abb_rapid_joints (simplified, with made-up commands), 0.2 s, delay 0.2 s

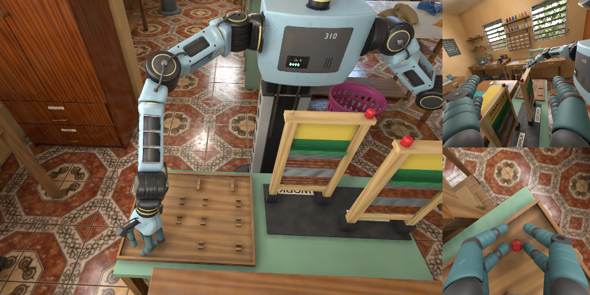R joints 82 52 -118 60 -94 44 -38, 584 -481 819, 28 -20 -94, -57 -82 0, 23, tips 18 -20 131, 19 19 131, -19 19 131, -19 -20 131. L joints 7 45 56 118 -45 96 -128, 315 322 1295, 35 -93 -7, -92 -33 -22, 112, tips 19 66 131, 19 -66 131, -19 -66 131, -19 66 131. Torso joints 730. Base. Camera 890 -250 1556, -69 -2 -73, -4 100 1
T_ROB_R: MoveAbsJ [82.5,51.5,-118.3,59.7,-94.2,44.4,-38.2], v10, fine, tool0;
T_ROB_R: g_MoveTo 22.5;
T_ROB_R: Set_thumb [18.3,-20.0,130.9];
T_ROB_R: Set_index [18.6,18.7,131.0];
T_ROB_R: Set_middle [-18.6,19.0,130.8];
T_ROB_R: Set_ring [-18.6,-20.0,130.7];
T_ROB_L: MoveAbsJ [7.4,45.1,55.7,117.9,-44.6,95.6,-128.1], v10, fine, tool0;
T_ROB_L: g_MoveTo 111.7;
T_ROB_L: Set_thumb [18.6,66.1,131.0];
T_ROB_L: Set_index [18.6,-66.1,131.0];
T_ROB_L: Set_middle [-18.6,-66.1,131.0];
T_ROB_L: Set_ring [-18.6,66.1,131.0];
Set_torso [730.1];
Set_base [0.0,0.0,0.0];

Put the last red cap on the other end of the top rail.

T_ROB_R: MoveAbsJ [81.3,50.7,-118.1,58.5,-93.7,43.8,-38.5], v30, fine, tool0;
T_ROB_R: g_MoveTo 8.1;
T_ROB_R: Set_thumb [18.3,-12.3,130.9];
T_ROB_R: Set_index [18.6,11.2,130.9];
T_ROB_R: Set_middle [-18.6,17.8,130.8];
T_ROB_R: Set_ring [-18.6,-18.8,130.7];
T_ROB_L: MoveAbsJ [7.4,45.1,55.6,117.9,-44.6,95.6,-128.1], v10, fine, tool0;
